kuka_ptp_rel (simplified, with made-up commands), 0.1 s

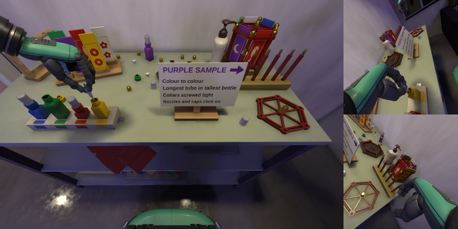R joints 79 65 -22 64 82 -98 -37, 538 -526 1050, -1 0 -100, 87 49 0, 38, tips 15 20 124, 23 73 125, 6 73 125, -10 40 66, -21 39 60. L joints 72 78 -48 113 113 -68 -28, 468 240 965, -3 -11 -99, -50 86 -9, 4, tips 15 -36 125, 24 -55 125, 7 -56 126, -10 -43 56, -22 -42 51. Torso joints 182. Base. Head 0 40. Camera 171 0 1219, 61 0 -79, 0 -100 0

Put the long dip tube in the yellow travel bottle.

R: GRIP(38.2)
L: PTP_REL {A1 -1.20, A2 0.26, A3 -0.50, A4 0.26, A5 -0.36, A6 1.40, A7 -0.73}
L: GRIP(0.0)
